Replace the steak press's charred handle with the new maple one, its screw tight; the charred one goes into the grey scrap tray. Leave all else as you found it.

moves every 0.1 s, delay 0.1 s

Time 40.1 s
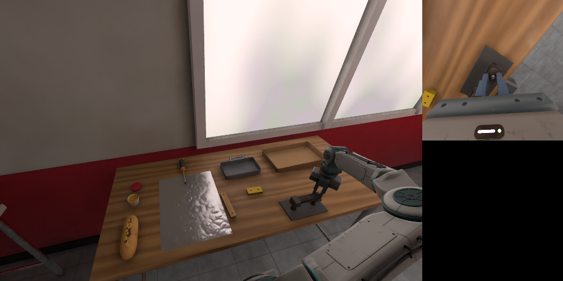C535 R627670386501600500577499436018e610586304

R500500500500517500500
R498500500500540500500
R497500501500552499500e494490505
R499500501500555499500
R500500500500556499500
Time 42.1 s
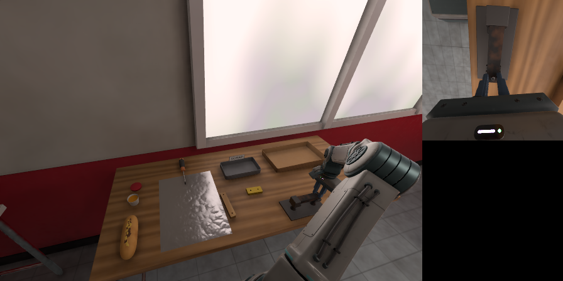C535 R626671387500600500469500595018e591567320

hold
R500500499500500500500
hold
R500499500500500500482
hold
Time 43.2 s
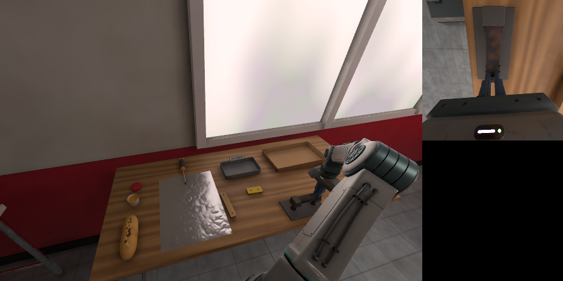C535 R626671387500600500459500591008e590567320

R500500500500444502500
R499500501500444502500
R499500501501444501500
R499500501501444502500e513509489
R498500501500444502500
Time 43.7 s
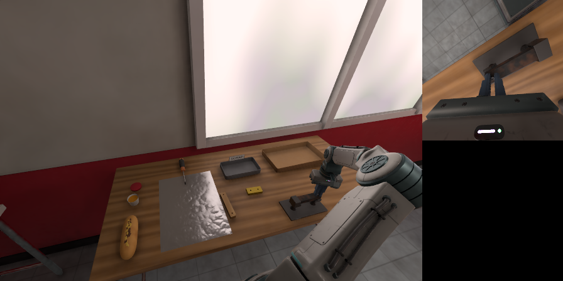C535 R627671386500600500400500501008e598572314

R498500501500444502500e512511490
R498499501501444502500
R497499501501444502500
R497500501500444502500e511513492
R497500501500444502500
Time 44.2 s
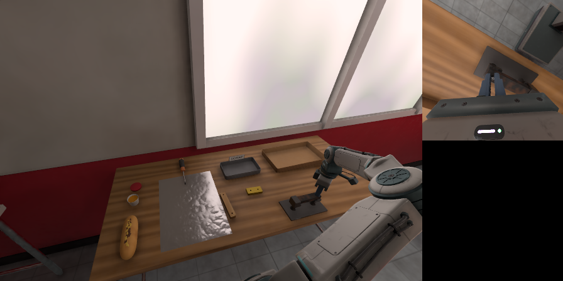C535 R627670387501600499449500414008e604578309

R497500501500443502500
R496500500500443502500
R496500500500444502500e509513493
R496500500500444502500e510515493
R497501500500445502500
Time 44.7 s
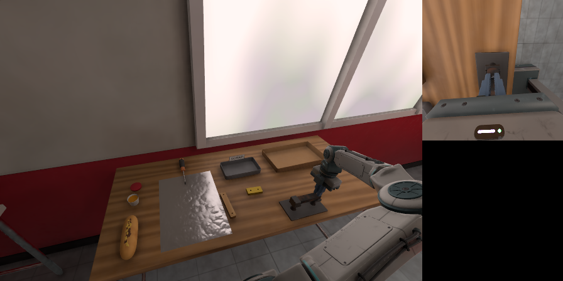C535 R627670387501600500539499408008e608582306

R497501500500460502500
hold
R498500499500496501500
hold
hold
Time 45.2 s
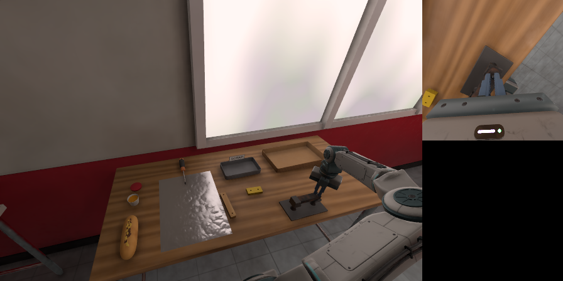C535 R627670387501600500577500436008e610586304

R497501500
R497500500
R497498500
R498497499499501501500
R498497499
R498498500
hold
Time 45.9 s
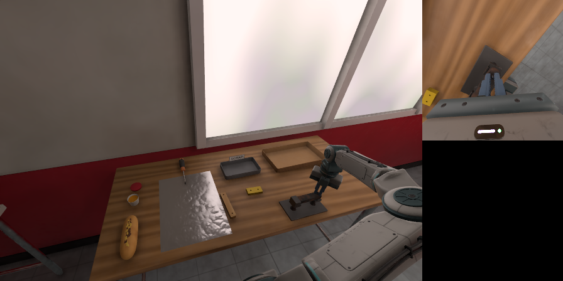C535 R627669387500600500577500436008e610585304

hold
R498492500
R498485500
R499484499
R499488500
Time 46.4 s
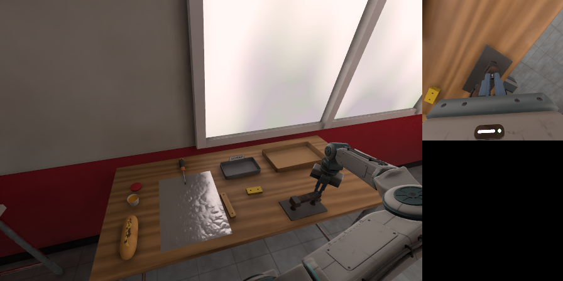C535 R626664387500600500576500436008e609583304

R500493500
hold
hold
hold
hold
R490495498
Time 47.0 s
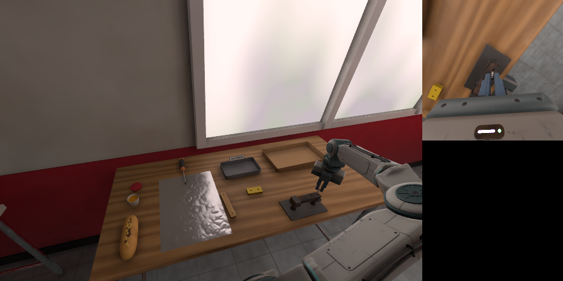C535 R626662387500600500576500435008e608582304

R478491496500499500500e497489494
R463491494500497500500e496485492
R453496491500495500500e495483492
R448499490500494501500e493483494
R447501490499494501500e492485497
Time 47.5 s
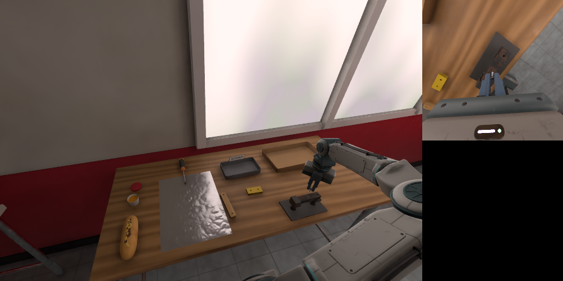C535 R612659384500600500579500439008e607575301

R447501490499494500500e491486500
R447500490500493500500
R447500490500493501500
R447500491500493501500
R448501491500493500500e490490509
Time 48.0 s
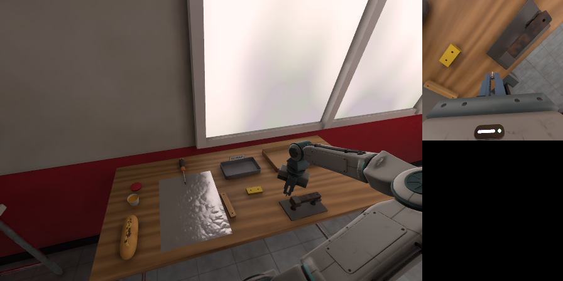C535 R583659379500600500586500449008e601567301

R448500490500493500500e489492511
R448500491500494501500e487492514
R448501491500494501500e485492516
R447501491500493500500e484493519
R448502491500494500500
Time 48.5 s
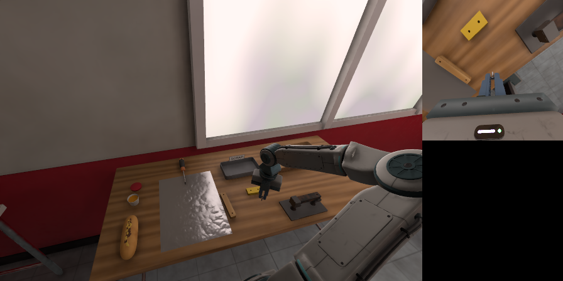C535 R554660375500600500592500460008e594562308

R450509491500496500500
R453517492500497500500
R462525493
R474529495e489514528
R487525497
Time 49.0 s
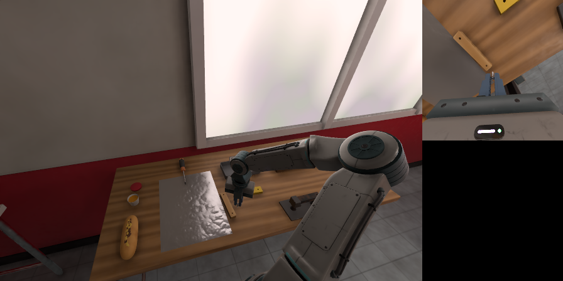C535 R528667370500600500595500468008e584561322

R496518499
R500510500
hold
hold
R500499500
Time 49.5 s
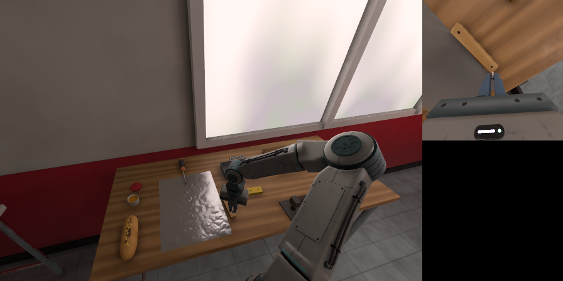C535 R524676370500600500595500467008e582566328

hold
hold
R500500506
R500499511
R499500509
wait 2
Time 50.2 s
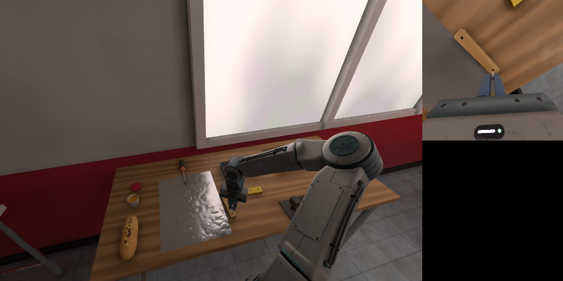C535 R524675373500600500595500467008e582567329

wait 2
R501501500
R501503499
R501505499
R501505500
R501505500
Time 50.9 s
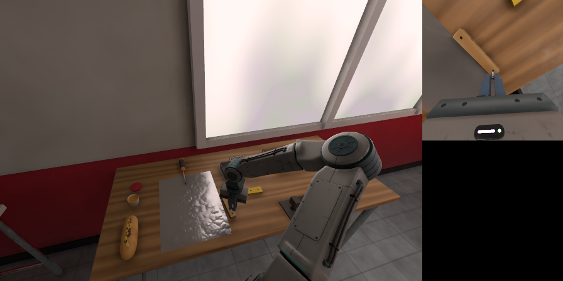C535 R524677373500600500595500467008e582567330

R500505500
R500506500
R500506500
R500505500
R500505500
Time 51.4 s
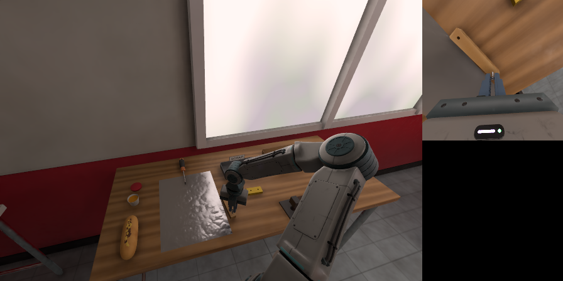C535 R525680373500600500594500467008e582569331

R500505500
R500505500
R500505500
R500506500
R500505500
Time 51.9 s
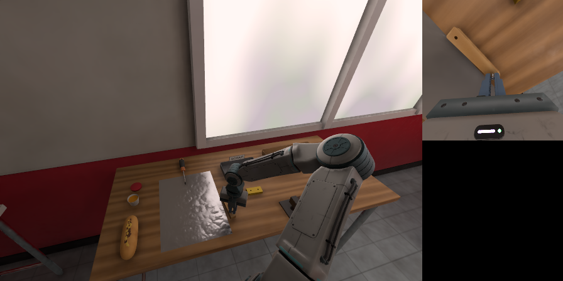C535 R525683373500600500595500467008e582570333

hold
hold
hold
R500499500500500500540
R500499500500500500540
R500500500500500500540
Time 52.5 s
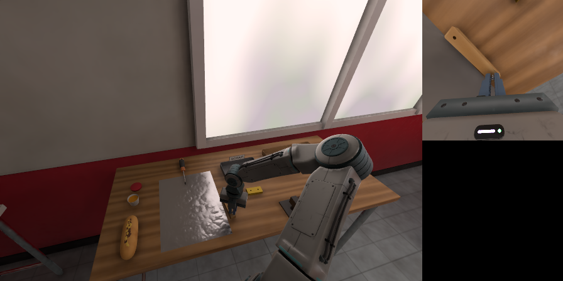C535 R525684373500600500595500467028e581571333

R500500500500500500512
hold
hold
R500493500e501499497
R500481500e501491491
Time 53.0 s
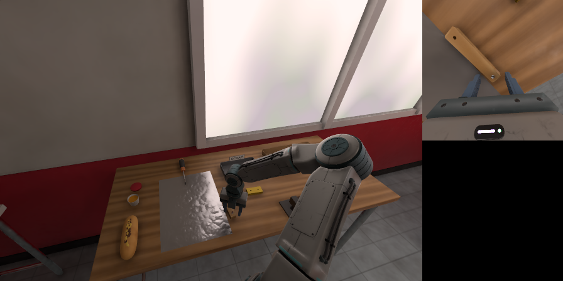C535 R525684373500600500595500467055e581571333

R511472502501505497500e501481483
R531469504503512492500e499473476
R548474507504519488500
R559481508506524486500
R563486508508525485500e493477480
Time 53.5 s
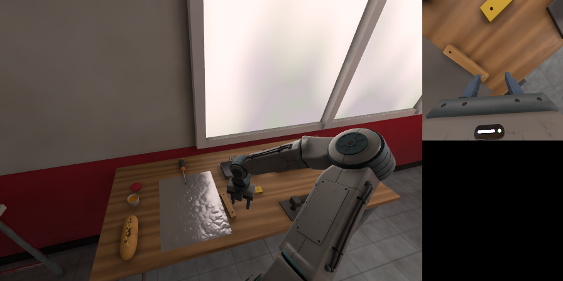C535 R537671375510599503587492452055e581560324

R564487508510525485500e494482482
R564487508512524486500e493485486
R564487508513524486500e494487488
R564487508514523486500e495491492
R564487509515522486500e498495494
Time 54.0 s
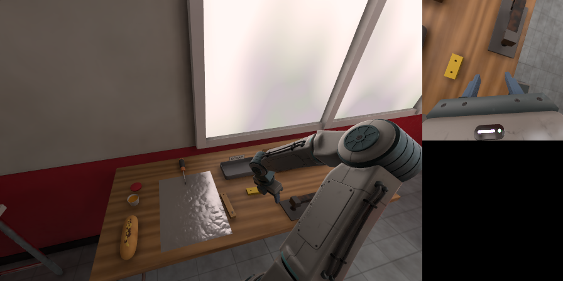C535 R571663379538592510553487416055e578550315

R563491508514518488500e505501496
R562500508511513491500e513508498
R554507507506507495500e516513499
R541510505e515513500
R524508503e511509500
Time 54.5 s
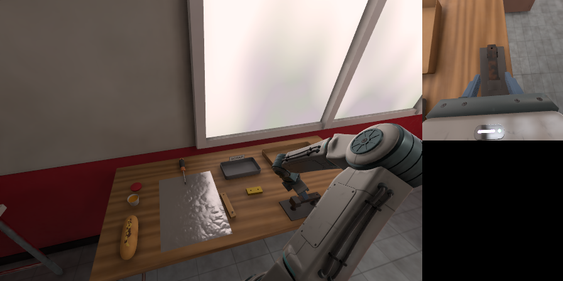C535 R606661383557581514524500403055e583553312

R510504501501500500500
hold
hold
hold
hold
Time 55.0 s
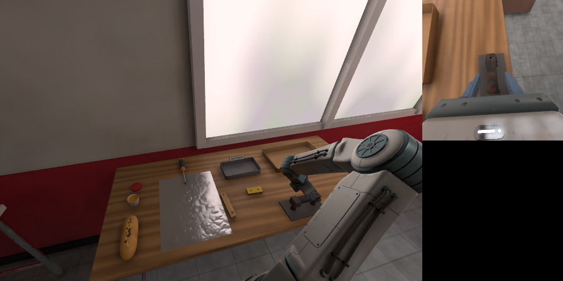C535 R611663383557581514524500403055e585554312

R504513503500499500500
R507526504499498500500
R506528503
R502521502
R500511500
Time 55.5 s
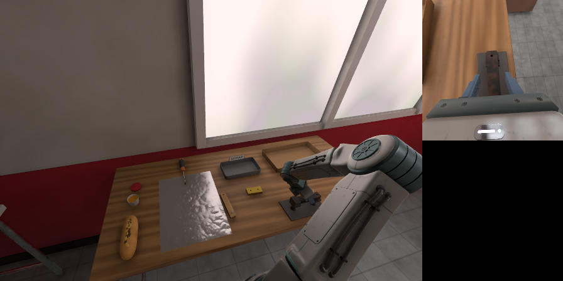C535 R613673384557581514525499403055e587560316

Re504504500
hold
hold
R500500500501500500460
R500500500501500500460
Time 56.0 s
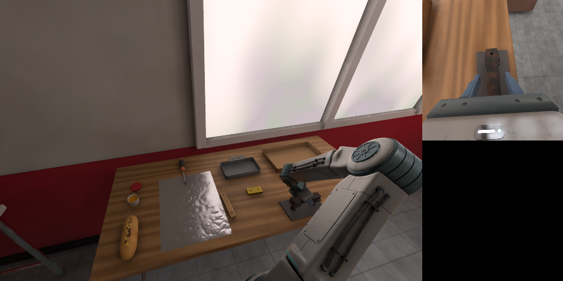C535 R613674385557581515526500403055e589562317

R500500499500500500460
R499500501499500500490
R500500501500500500490
R504500502500500500490
R509500503
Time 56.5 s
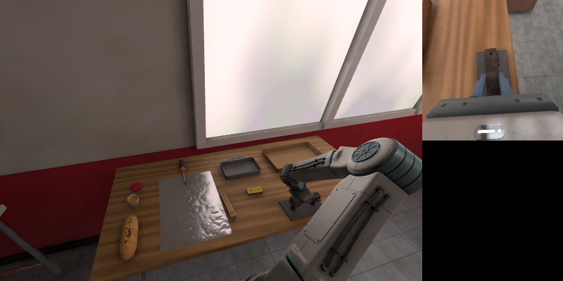C535 R613674385557581515525500403027e589562317

R515499505
R518497506
R514487505
R504477504e496489490
R489474510
